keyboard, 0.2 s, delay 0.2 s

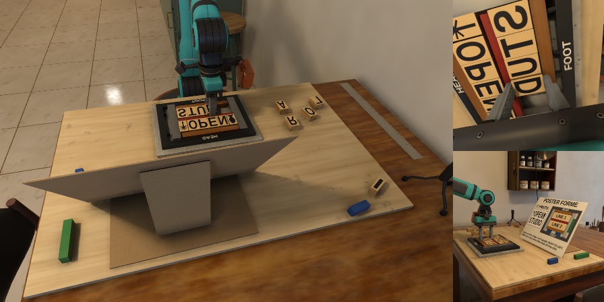R -32 536 723, 0 100 0, -25 0 97, 47. Camera 593, 2 71 70, 100 -3 0

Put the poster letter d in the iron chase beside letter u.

> r2 z15
